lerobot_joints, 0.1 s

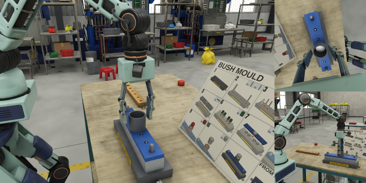R joints 23 34 -21 89 13 59 -137, 461 -333 127, 1 -1 -100, -100 0 -1, 70. Torso joints 353. Base. Camera 289 -852 431, 29 88 -38, 95 -32 -1
{"j1.pos": 23.1, "j2.pos": 34.3, "j3.pos": -20.6, "j4.pos": 88.7, "j5.pos": 13.2, "j6.pos": 58.5, "j7.pos": -137.3, "grip.pos": 51, "t1.pos": 352.6, "forward.pos": 0.0, "left.pos": 0.0, "turn_left.pos": 0.0}

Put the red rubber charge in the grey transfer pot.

{"j1.pos": 22.9, "j2.pos": 33.0, "j3.pos": -20.8, "j4.pos": 87.5, "j5.pos": 12.5, "j6.pos": 61.0, "j7.pos": -136.6, "grip.pos": 51, "t1.pos": 352.6, "forward.pos": -0.1, "left.pos": -0.2, "turn_left.pos": 0.0}
